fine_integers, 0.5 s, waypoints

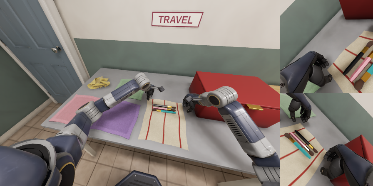R 529 -197 876, -1 0 -100, 97 23 -1, 30, tips 15 24 125, 21 70 126, 3 69 126, -13 70 122, -28 72 109. L 606 43 850, 0 0 -100, -97 24 0, 31, tips 15 -24 124, 21 -69 125, 4 -69 125, -12 -69 122, -27 -71 109. Base. Head 12 43. Camera 115 16 1337, 72 15 -68, 20 -98 0
52909,-19690,87593,-19388,-24617,55,3034,1519,2416,12453,2148,6964,12588,350,6936,12576,-1260,6993,12173,-2751,7168,10948,60603,4273,84964,19384,-24674,-21,3054,1452,-2366,12435,2105,-6920,12532,358,-6920,12508,-1224,-6948,12184,-2714,-7134,10936,0,0,0,2018,7438

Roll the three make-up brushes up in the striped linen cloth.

59367,-17573,84413,-19136,-24872,-56,3047,1534,2406,12452,2145,6970,12586,353,6943,12573,-1257,7000,12170,-2752,7138,10948,60567,3991,83491,19136,-24956,8,3055,1464,-2310,12434,2103,-6927,12530,355,-6927,12504,-1221,-6954,12180,-2709,-7152,10937,-22,8,-2,2018,7438
